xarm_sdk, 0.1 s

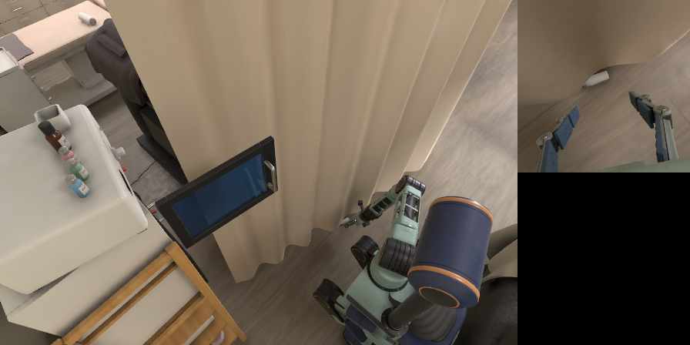R 341 -368 111, 29 -11 -95, -38 -93 -1, 100. Camera 12 549 1835, 48 -37 -80, -70 -71 -9
arm.set_servo_cartesian([341.0, -367.7, 111.2, -179.4, -17.9, -22.2])
arm.set_gripper_position(615)

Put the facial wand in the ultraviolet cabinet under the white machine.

arm.set_servo_cartesian([342.4, -368.0, 103.2, -179.3, -18.6, -21.8])
